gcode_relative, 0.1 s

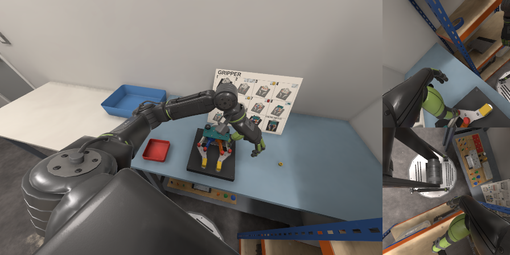R 1 -252 755, -43 -49 -76, 48 59 -65, 96, tips 15 -12 123, 21 106 124, 4 106 125, -13 107 122, -28 104 102. L 404 21 1007, 0 0 -100, -17 99 0, 75, tips 15 -1 124, 23 -90 125, 6 -93 125, -10 -40 66, -22 -39 60. Base. Head 33 49. Camera 85 42 1425, 55 36 -76, 55 -84 0

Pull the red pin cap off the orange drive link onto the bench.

T2 G91 G1 X0.9 Y14.1 Z-10.0 A0.4 B0.1 C-4.9 S52.8
T2 M100 (thumb) 0.0 -4.7 -0.2
T2 M100 (index) -1.0 3.0 -0.1
T2 M100 (middle) 0.0 3.1 0.0
